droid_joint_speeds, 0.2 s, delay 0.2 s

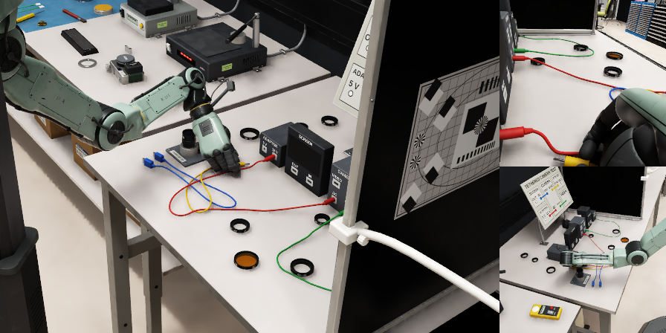R joints 24 38 55 -45 -106 146, 550 -411 -2, 10 -49 -86, -98 -20 0, 0, tips 23 42 129, 25 67 130, 8 53 81, -13 49 72. Torso joints 715. Base. Camera -1091 -648 1098, 83 10 -55, 15 -99 5

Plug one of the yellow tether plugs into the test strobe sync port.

[0.01, -0.10, 0.40, -0.10, -0.16, -0.22, 1.00, -0.005, -0.010, 0.005, -0.004, 0.009, 0.009, 0.000, 0.003, -0.006, 0.000, 0.002, -0.007, 0.000, 0.000, 0.000, 0.00]
